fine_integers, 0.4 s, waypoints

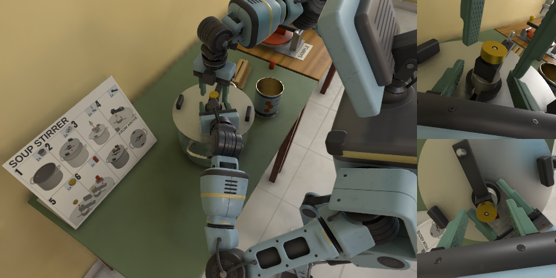R 535 35 243, -1 1 -100, -100 -4 1, 60. L 533 36 198, 55 -78 -29, -82 -57 0, 68. Base. Camera 254 633 906, 27 -53 -80, -89 -45 0
53474,3454,24279,-22613,21801,139,6038,53338,3595,19843,19153,-10040,14195,6767,0,0,0

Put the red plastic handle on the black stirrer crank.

53223,1823,25680,-22860,21673,-247,6038,52390,4867,20668,19165,-10033,14203,6767,4,-1,-1
